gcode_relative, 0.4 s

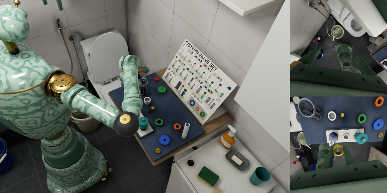R 275 -410 205, 0 -1 -100, -32 -95 1, 31. L 478 246 392, 0 0 -100, 0 -100 0, 110. Base. Camera -319 -826 1115, 53 30 -79, 50 -87 1

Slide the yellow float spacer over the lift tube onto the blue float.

T1 G91 G1 X13.6 Y19.2 Z-16.2 A-0.3 B0.1 C7.1 S25.9
